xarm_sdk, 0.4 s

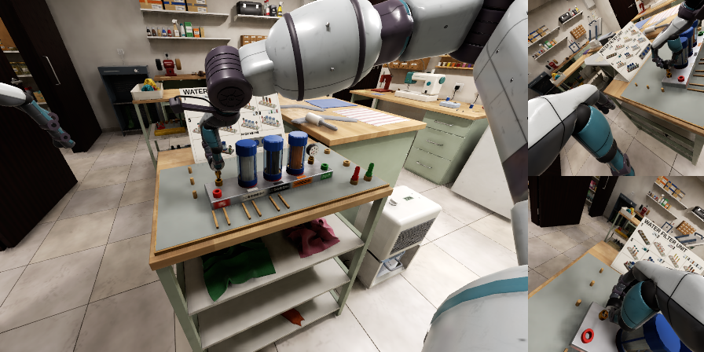R 718 -294 126, 2 0 -100, 96 -29 2, 14, tips 22 43 152, 33 77 154, 10 77 153. L 797 49 226, 0 -1 -100, -65 76 -1, 119, tips 21 14 152, 30 -130 154, 6 -130 154. Camera 246 -59 389, 64 -56 -52, -66 -75 0
right.set_servo_cartesian([718.5, -294.5, 125.7, 179.1, -0.2, 72.9])
right.set_gripper_position(102)
right.move_thumb(22.2, 42.6, 151.7)
right.move_index(33.1, 77.3, 153.6)
right.move_middle(9.5, 77.4, 153.4)
left.set_servo_cartesian([796.9, 48.7, 225.7, -179.5, -0.4, -139.2])
left.set_gripper_position(850)
left.move_thumb(21.4, 13.5, 151.9)
left.move_index(29.9, -129.6, 153.6)
left.move_middle(5.8, -130.1, 154.5)

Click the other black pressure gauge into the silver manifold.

right.set_servo_cartesian([719.3, -294.1, 123.1, 179.4, -0.2, 73.4])
right.set_gripper_position(0)
right.move_thumb(24.0, 62.2, 144.9)
right.move_index(31.5, 65.7, 149.7)
right.move_middle(8.7, 66.7, 149.2)
left.set_servo_cartesian([796.9, 48.6, 225.7, -179.5, -0.4, -139.2])
